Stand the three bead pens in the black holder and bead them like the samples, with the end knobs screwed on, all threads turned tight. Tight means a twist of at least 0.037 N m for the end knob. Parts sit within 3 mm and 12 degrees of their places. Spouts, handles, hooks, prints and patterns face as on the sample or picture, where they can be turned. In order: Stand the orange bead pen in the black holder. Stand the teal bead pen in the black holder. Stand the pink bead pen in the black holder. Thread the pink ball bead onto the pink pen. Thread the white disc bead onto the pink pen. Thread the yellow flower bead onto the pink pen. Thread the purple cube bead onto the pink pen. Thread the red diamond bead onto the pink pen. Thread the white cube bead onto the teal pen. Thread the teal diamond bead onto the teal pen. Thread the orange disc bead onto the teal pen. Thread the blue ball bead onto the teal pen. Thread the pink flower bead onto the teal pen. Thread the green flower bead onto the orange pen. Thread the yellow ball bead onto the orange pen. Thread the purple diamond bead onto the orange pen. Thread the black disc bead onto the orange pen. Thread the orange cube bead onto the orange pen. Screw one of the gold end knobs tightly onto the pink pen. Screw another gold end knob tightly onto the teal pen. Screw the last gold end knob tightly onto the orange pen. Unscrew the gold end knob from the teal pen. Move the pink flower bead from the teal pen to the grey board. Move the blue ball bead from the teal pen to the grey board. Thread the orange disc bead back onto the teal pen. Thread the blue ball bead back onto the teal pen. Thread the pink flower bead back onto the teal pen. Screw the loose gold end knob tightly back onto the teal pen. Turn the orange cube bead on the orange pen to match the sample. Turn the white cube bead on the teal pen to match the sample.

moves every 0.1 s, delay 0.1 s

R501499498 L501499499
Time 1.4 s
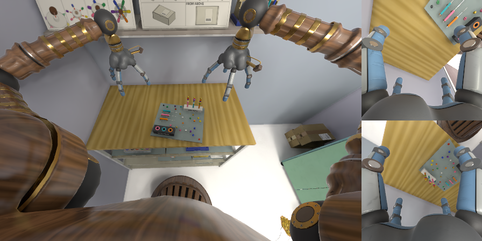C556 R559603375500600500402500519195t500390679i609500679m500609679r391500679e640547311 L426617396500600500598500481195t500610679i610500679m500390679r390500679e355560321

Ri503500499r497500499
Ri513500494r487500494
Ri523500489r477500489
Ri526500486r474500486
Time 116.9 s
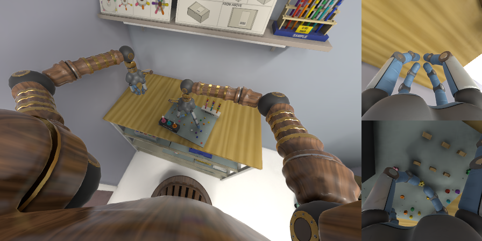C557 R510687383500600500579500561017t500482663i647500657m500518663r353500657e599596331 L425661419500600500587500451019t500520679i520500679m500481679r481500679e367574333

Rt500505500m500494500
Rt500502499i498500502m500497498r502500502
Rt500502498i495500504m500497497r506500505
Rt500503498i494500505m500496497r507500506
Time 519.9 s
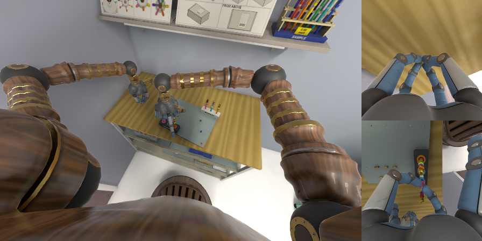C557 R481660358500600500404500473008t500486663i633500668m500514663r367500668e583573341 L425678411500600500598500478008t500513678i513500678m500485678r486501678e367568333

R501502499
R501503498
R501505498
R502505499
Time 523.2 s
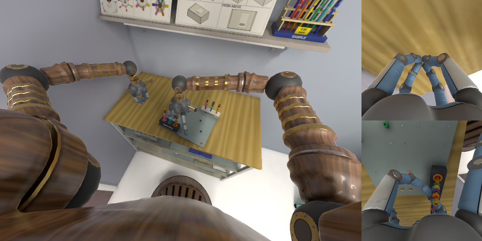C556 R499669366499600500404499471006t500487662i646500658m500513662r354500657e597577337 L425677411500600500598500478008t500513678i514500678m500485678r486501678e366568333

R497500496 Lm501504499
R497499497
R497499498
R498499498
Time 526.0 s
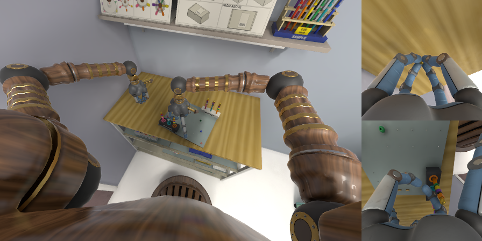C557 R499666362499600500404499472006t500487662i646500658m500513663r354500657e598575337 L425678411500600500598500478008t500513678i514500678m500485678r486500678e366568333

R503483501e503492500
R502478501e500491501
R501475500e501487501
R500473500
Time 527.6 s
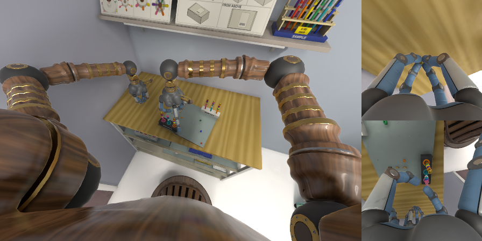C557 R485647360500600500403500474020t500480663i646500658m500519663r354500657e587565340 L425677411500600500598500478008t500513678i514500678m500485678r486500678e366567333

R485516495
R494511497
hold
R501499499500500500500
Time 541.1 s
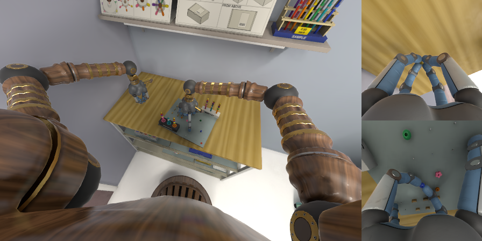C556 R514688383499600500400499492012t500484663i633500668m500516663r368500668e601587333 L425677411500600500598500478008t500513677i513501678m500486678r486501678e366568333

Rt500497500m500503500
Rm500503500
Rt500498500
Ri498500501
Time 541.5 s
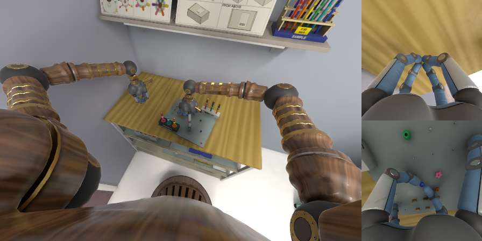C556 R514688383499600500400499492019t500481663i633500668m500519663r368500668e601587333 L425677411500600500598500478008t500513677i513501678m500486678r486501678e366568333

Ri498501502
Ri497501502
hold
Ri500501500r501500501
R500500498i497501502
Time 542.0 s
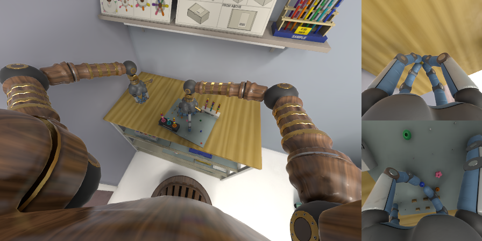C556 R514688383499600500400499492019t500481663i633500668m500519663r368500668e601587333 L425677411500600500598500478008t500513677i513501678m500486678r486501678e366568333

R500492498e498494502
R499482498e499489503
R494476496i501500499r499500499e497488504
R487477492i509499494r492500494e493490505
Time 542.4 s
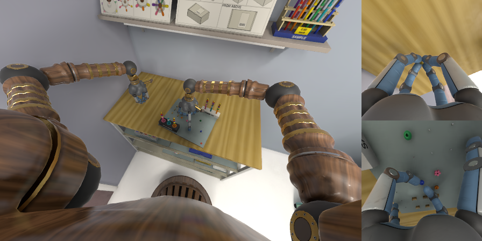C557 R514684383499600500400500492019t500481663i630501670m500519663r369500669e602583334 L425678411500600500598500478008t500513677i513501678m500486678r486501678e366568333

R481486489i512499491r489500492
R479498487i512500491r490500492
R482509490i508500493r492500494
R488513493r495500496
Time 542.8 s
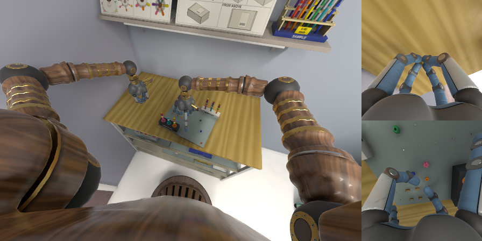C556 R505680378500600500400500492019t500481663i642500661m500519663r359500661e597583336 L425677411500600500598500478008t500513677i513501678m500486678r486501678e366567333

R496509496500500500500
R500502498r499500499
Ri501500499
hold
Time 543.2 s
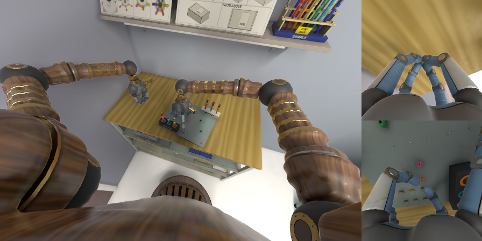C557 R503683377500600500400500492019t500481663i645500658m500519663r355500658e595584336 L425677411500600500598500478008t500513677i513501678m500486678r486501678e366567333

R501500499
R501506499
R501511499 Lt499496498i495501496m500505497r504499498
R501511499
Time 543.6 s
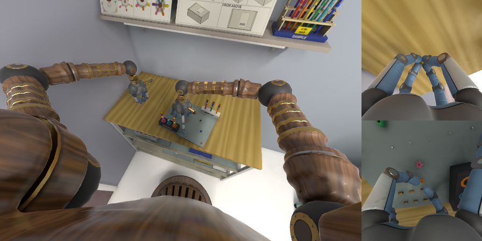C557 R503686377500600500400500492019t500481663i646500658m500519663r355500658e595586336 L425677411500600500598500478008t500513677i513501678m500486678r486501678e366567333

R501508499t500503500m500497500e494503501
R500504499t500505500m500495500
R500501499
Rt500505500m500495500
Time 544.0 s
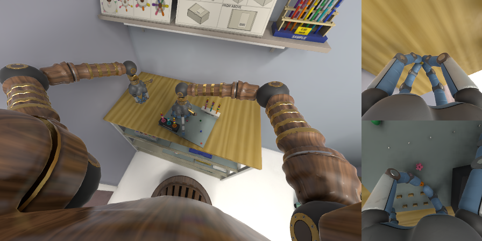C557 R503689377500600500400500492011t500485663i646500658m500516663r355500658e594587336 L425678411500600500598500478008t500513677i513501677m500486678r486500678e366568333

Rt500505500m500495500
Rt500505500m500495500
Rt500500499m500499499
Rt500501498i497500503m500496497r503500503
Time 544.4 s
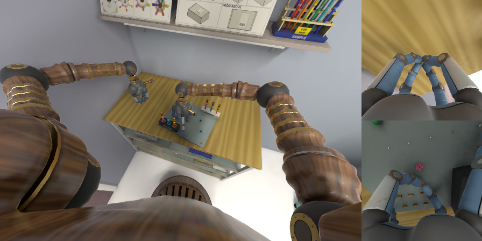C557 R503689377500600500400500492006t500488664i646500658m500513664r355500658e594587336 L425677411500600500598500478008t500513677i513501677m500486678r486500678e366568333

R501499499i494500505m500496496r506500505 Lt499496498i495500498r504500498
R501497499t500503498i492500506r507500506
R501493499i493500506r508500506
R500489499i493500505m500496498r508500506
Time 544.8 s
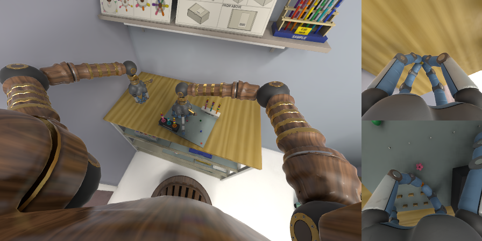C557 R503687377500600500400500492006t500487663i639500663m500513663r361500663e595586336 L425678411500600500598500478008t500513677i513500678m500486678r486500678e366568333

R500481499i494500505
R500471498500499500500i496500503r504500503
R495460494500498500500i497500502r503500502e498479505
R487451489500496500500e493473507
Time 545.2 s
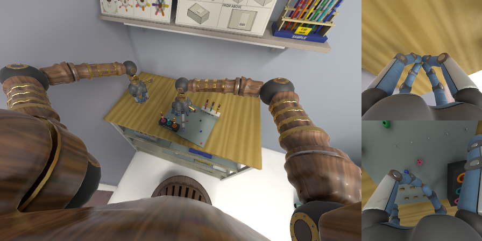C557 R502675376499600501400499491006t500488663i633500668m500513664r367500668e596580336 L425678411500600500598500478008t500513677i513500678m500486678r486500678e366568333

R479450483499495500500e489474507
R472454478499495500500e481478508
R467461474500496499500e476482508
R466468474500496500500e475487507
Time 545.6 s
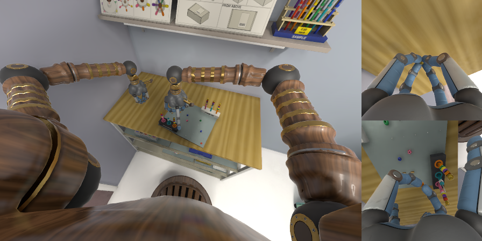C557 R490655368500600501401500484006t500488663i632500669m500513664r368500668e590569340 L425678411500600500598500478008t500513677i513500678m500486678r486500678e366568333

R471481477499496500500e475492506
R479491483499497500500
R489497490
hold
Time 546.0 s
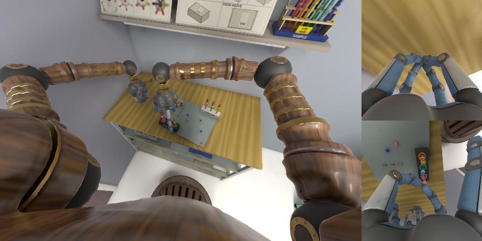C557 R480649361500600500402500480006t500488663i632500669m500513664r368500668e582565341 L425677411500600500598500478008t500513677i513500678m500486678r486500678e367567333

hold
hold
R501507499
R501513499
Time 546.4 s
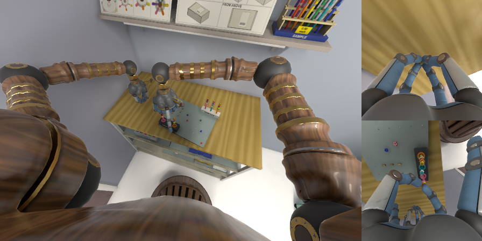C557 R480650361500600500402500480006t500488663i632500669m500513664r368500668e582567341 L425677411500600500598500478008t500513677i513500678m500486678r486500678e366567333

R501512498
R502508498
R502506498
R501506499
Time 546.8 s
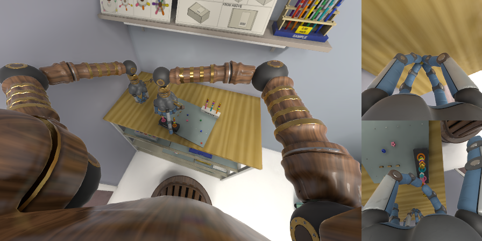C557 R481655360500600500402500480006t500488663i632500669m500513664r368500668e582569341 L425677411500600500598500478008t500513677i513500678m500486678r486500678e366567333

R500509499
R501512498
R501512498501500500500
R501510499t500502499m500496497e497503500
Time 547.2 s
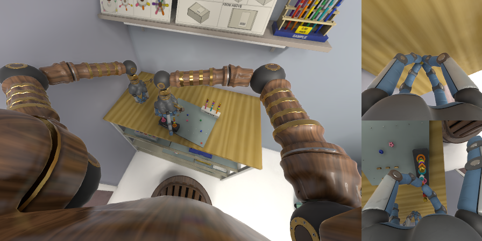C557 R481660360500600500402500480006t500488663i632500669m500513664r368500668e582573341 L425677411500600500598500478008t500513677i513500678m500486678r486500678e366567333

R501507498t500501500m500499499
R501503498t500499500m500501500
Rm500502500
Rt500497499m500503500
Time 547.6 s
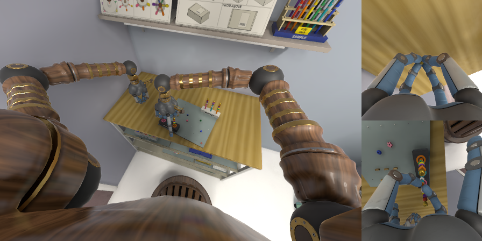C557 R481663360500600500402500480007t500487663i632500669m500513663r368500668e582573341 L425677411500600500598500478008t500513677i513500678m500486678r486500678e366567333

Rt500494500i506500496m500506500r494500496
Ri510500493r490500493
Ri511500492r489500492
R501497499t500498500i508500493r492500493
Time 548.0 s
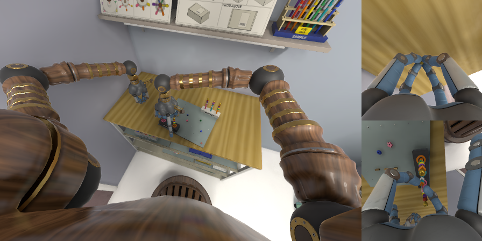C557 R481663360500600500402500480018t500481663i640500662m500519663r360500663e582573341 L425677411500600500598500478008t500513677i513500678m500486678r486500678e366567333

R501486499i505500496r495500495
R501474499i503500497
R503467500i505500496r497500498
R508469503e506483500
